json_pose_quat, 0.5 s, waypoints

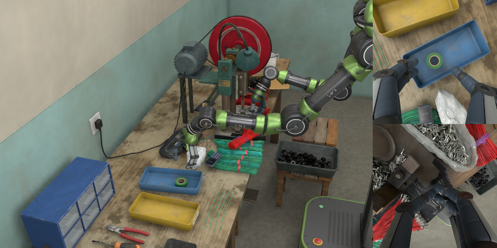R 540 -171 34, 5 -5 -100, -61 -79 1, 0, tips 0 -6 145, 12 6 147, -12 5 146. L 751 392 85, 17 36 -92, 91 -42 0, 65, tips 0 42 145, 12 -40 147, -12 -41 147. Camera 216 1625 1085, 32 -79 -52, -94 -34 -6
{"right": {"position": [0.540, -0.171, 0.034], "rotation": [0.014, 0.946, -0.321, 0.030], "gripper": 0.000, "thumb": [0.000, -0.006, 0.145], "index": [0.012, 0.006, 0.147], "middle": [-0.012, 0.005, 0.146]}, "left": {"position": [0.751, 0.392, 0.085], "rotation": [0.107, -0.825, -0.529, -0.169], "gripper": 0.065, "thumb": [0.000, 0.042, 0.145], "index": [0.012, -0.040, 0.147], "middle": [-0.012, -0.041, 0.147]}}

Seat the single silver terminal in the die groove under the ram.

{"right": {"position": [0.534, -0.168, 0.040], "rotation": [0.012, 0.955, -0.283, 0.086], "thumb": [0.000, -0.005, 0.144], "index": [0.012, 0.005, 0.146]}, "left": {"gripper": 0.066, "index": [0.012, -0.041, 0.147]}}
